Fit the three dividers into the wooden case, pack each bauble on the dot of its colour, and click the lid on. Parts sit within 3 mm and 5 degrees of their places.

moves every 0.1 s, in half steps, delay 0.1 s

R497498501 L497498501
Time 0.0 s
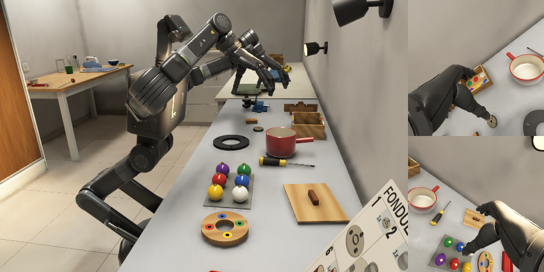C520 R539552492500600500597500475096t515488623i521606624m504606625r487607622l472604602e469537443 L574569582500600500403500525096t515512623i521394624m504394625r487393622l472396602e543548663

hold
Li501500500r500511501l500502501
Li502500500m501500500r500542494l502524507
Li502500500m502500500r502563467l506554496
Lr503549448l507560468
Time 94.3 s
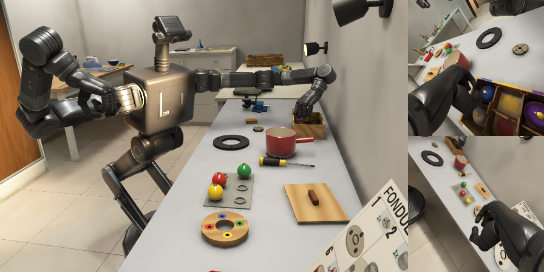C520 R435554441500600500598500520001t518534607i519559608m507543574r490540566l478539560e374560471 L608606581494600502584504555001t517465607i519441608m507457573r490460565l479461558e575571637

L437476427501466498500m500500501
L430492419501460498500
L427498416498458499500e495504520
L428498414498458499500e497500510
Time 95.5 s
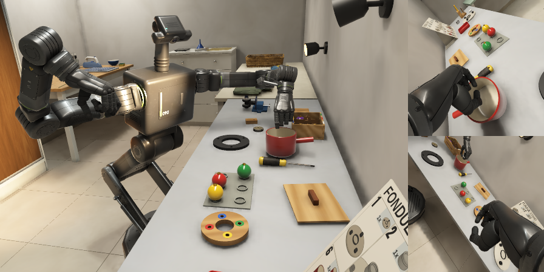C520 R435554441500600500598500520001t518534607i519559608m507543574r490540566l478539560e374560471 L570602535497600500524501597001t517465607i519441608m507457574r490460566l478461559e576571633

L428498414500458500500
L430496415498458499500
L429498417499458497500
L429496417499458497500
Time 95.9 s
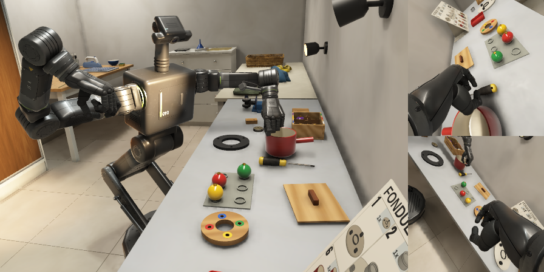C520 R435555441500600500598500520001t518534607i519559608m507543574r490540566l478539560e374560471 L556602518498600500496500600001t517465607i519441608m507457574r490460566l478461559e577569617

L427498416500458500500e475480381
L431498418500460500500
L432498420499460497500
L438498430499464497500
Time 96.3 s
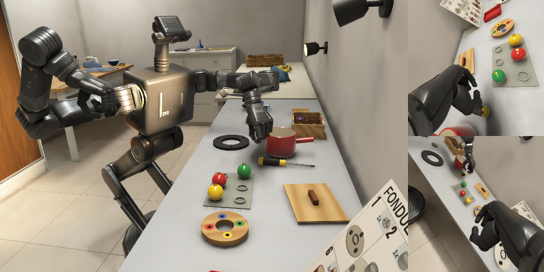C520 R434554441500600500598500520001t518534607i519559608m507543574r490540566l478539560e374560471 L543602501499600500469499595001t517465607i519441608m507457574r490460566l478461559e572565595

L451498445499472497500
L468498465500480500500
L486496484
L496496498
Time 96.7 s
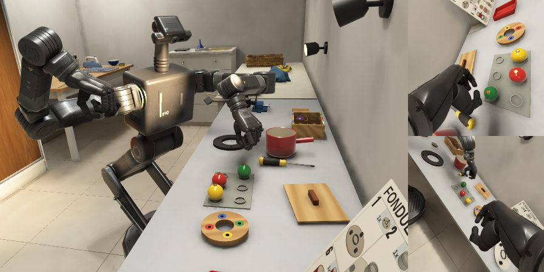C520 R434555441500600500598500520001t518534607i519559608m507543574r490540566l478539560e374560471 L532602489500600500450500587001t517465607i519441608m507457574r490460566l478461559e563564577

hold
hold
L502522501t500503500i499497500
L504544502t500506500i499495499e500520500
